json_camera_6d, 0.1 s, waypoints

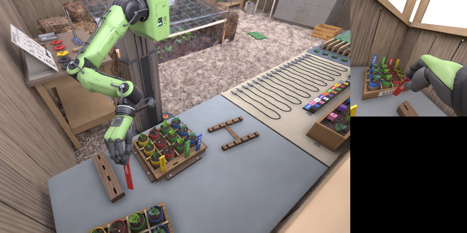R -157 135 558, 10 97 24, -33 26 -91, 0, tips 15 39 124, 24 55 125, 6 54 126, -10 42 56. Base. Camera 1485, -2 -72 -69
{"arm": {"position": [-0.157, 0.135, 0.558], "rotation": [0.940, -0.010, -0.342, -0.328, 0.257, -0.909], "gripper": 0.000, "thumb": [0.015, 0.039, 0.124], "index": [0.024, 0.055, 0.125], "middle": [0.006, 0.054, 0.126], "ring": [-0.010, 0.042, 0.056]}, "base": [0.000, 0.000, 0.000]}

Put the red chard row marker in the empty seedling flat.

{"arm": {"position": [-0.131, 0.125, 0.561], "rotation": [0.966, -0.180, -0.185, -0.140, 0.236, -0.962], "gripper": 0.000, "thumb": [0.016, 0.052, 0.120], "index": [0.023, 0.050, 0.123], "middle": [0.006, 0.048, 0.123], "ring": [-0.010, 0.042, 0.057]}, "base": [0.000, 0.000, -0.001]}
